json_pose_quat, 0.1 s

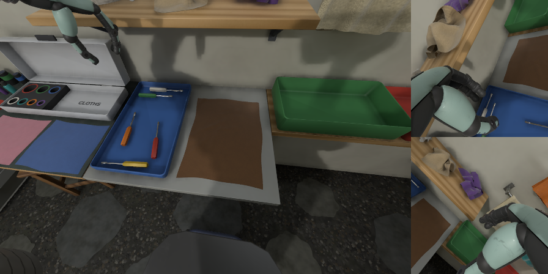R 329 -94 545, 0 0 -100, 100 0 0, 81, tips 13 -10 103, 18 89 104, 3 90 105. L 480 263 309, 0 0 -100, -87 50 0, 34, tips 13 -18 104, 18 -64 105, 4 -66 105. Base. Head 9 41. Camera 211 14 455, 54 11 -83, 14 -99 -4
{"right": {"position": [0.329, -0.094, 0.545], "rotation": [0.001, -0.707, -0.707, 0.001], "gripper": 0.081, "thumb": [0.013, -0.010, 0.103], "index": [0.018, 0.089, 0.104], "middle": [0.003, 0.090, 0.105]}, "left": {"position": [0.480, 0.263, 0.309], "rotation": [0.003, -0.500, 0.866, 0.000], "gripper": 0.034, "thumb": [0.013, -0.018, 0.104], "index": [0.018, -0.064, 0.105], "middle": [0.004, -0.066, 0.105]}, "base": [0.000, 0.000, 0.000], "head": [0.149, 0.719]}

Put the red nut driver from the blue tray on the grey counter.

{"right": {"position": [0.330, -0.094, 0.545], "rotation": [0.000, -0.707, -0.707, 0.002]}, "left": {"position": [0.475, 0.260, 0.269], "rotation": [0.000, -0.447, 0.895, 0.001], "gripper": 0.042, "thumb": [0.013, -0.012, 0.105], "index": [0.018, -0.067, 0.106]}, "head": [0.147, 0.720]}
